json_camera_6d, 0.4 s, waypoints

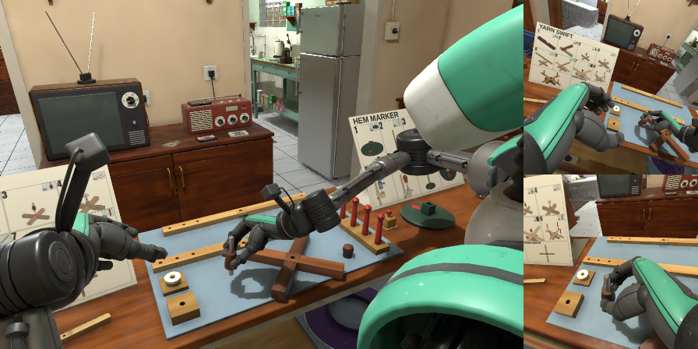R -61 174 740, -61 79 6, -38 -36 85, 20, tips 15 30 124, 24 64 125, 6 66 125, -10 42 56, -22 42 51. L -158 92 464, 48 29 82, 80 23 -55, 48, tips 15 -15 124, 21 -78 125, 4 -78 125, -12 -79 122, -27 -81 109. Base. Camera 552, -2 -92 -40
{"right": {"position": [-0.061, 0.174, 0.740], "rotation": [-0.690, -0.498, -0.524, -0.383, -0.363, 0.849], "gripper": 0.020, "thumb": [0.015, 0.030, 0.124], "index": [0.024, 0.064, 0.125], "middle": [0.006, 0.066, 0.125], "ring": [-0.010, 0.042, 0.056], "little": [-0.022, 0.042, 0.051]}, "left": {"position": [-0.158, 0.092, 0.464], "rotation": [0.348, -0.929, 0.126, 0.803, 0.226, -0.552], "gripper": 0.048, "thumb": [0.015, -0.015, 0.124], "index": [0.021, -0.078, 0.125], "middle": [0.004, -0.078, 0.125], "ring": [-0.012, -0.079, 0.122], "little": [-0.027, -0.081, 0.109]}, "base": [0.000, 0.000, 0.000]}

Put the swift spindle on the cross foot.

{"right": {"position": [0.057, 0.141, 0.803], "rotation": [-0.555, -0.426, -0.714, -0.669, -0.282, 0.688], "gripper": 0.006, "thumb": [0.016, 0.039, 0.122], "index": [0.023, 0.059, 0.123], "middle": [0.006, 0.062, 0.123], "ring": [-0.011, 0.043, 0.055], "little": [-0.021, 0.041, 0.051]}, "left": {"position": [-0.158, 0.092, 0.464], "rotation": [0.348, -0.929, 0.127, 0.803, 0.226, -0.551], "gripper": 0.048, "thumb": [0.015, -0.015, 0.124], "index": [0.021, -0.078, 0.125], "middle": [0.004, -0.078, 0.125], "ring": [-0.012, -0.078, 0.122], "little": [-0.027, -0.081, 0.109]}, "base": [0.000, 0.000, 0.000]}
